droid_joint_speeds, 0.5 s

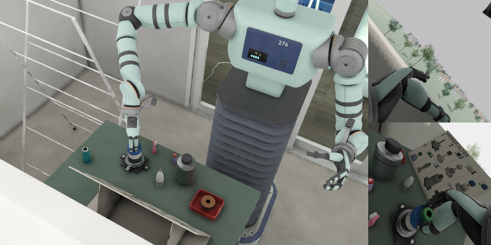R joints 26 79 -52 110 66 -37 31, 417 -336 108, -1 -2 -100, 90 44 -2, 37, tips 13 14 105, 20 64 106, 5 64 105. L joints 5 20 11 131 45 -44 101, 474 260 407, 64 -75 14, -76 -65 -1, 81, tips 13 10 103, 18 -89 104, 3 -89 105. Torso joints 345. Base. Camera 1198 174 1188, -64 -27 -72, -44 90 6

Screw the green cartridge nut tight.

[0.27, -0.26, 0.03, -0.73, 2.17, -1.02, -2.88, 0.54, 0.000, 0.000, 0.000, 0.000, 0.000, 0.000, 0.000, 0.000, 0.000, 0.00, 0.00, 0.00, 0.00, 0.00, 0.00, 0.00, 0.00, 0.000, 0.000, 0.000, 0.000, 0.000, 0.000, 0.000, 0.000, 0.000, 0.000, 0.000, 0.000, 0.000]
